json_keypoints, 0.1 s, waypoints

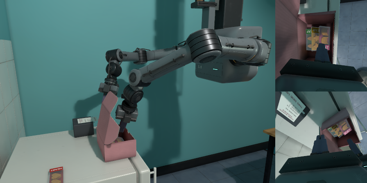R 642 -117 1033, 34 21 -92, -86 46 -22, 2. L 584 33 961, 19 -38 -91, -96 11 -25, 0. Camera 782 931 1355, -29 -93 -22, -95 30 -2
{"right": {"points": [601.5, -142.0, 1143.4, 651.9, -122.5, 1035.7, 633.0, -112.3, 1031.0]}, "left": {"points": [561.0, 78.5, 1069.8, 574.5, 34.5, 958.5, 593.7, 32.2, 963.6]}}

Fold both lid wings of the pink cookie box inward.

{"right": {"points": [602.0, -142.1, 1143.8, 651.4, -121.8, 1035.9, 634.3, -112.4, 1031.7]}, "left": {"points": [556.2, 82.7, 1079.8, 570.0, 38.8, 968.5, 589.3, 36.7, 973.5]}}
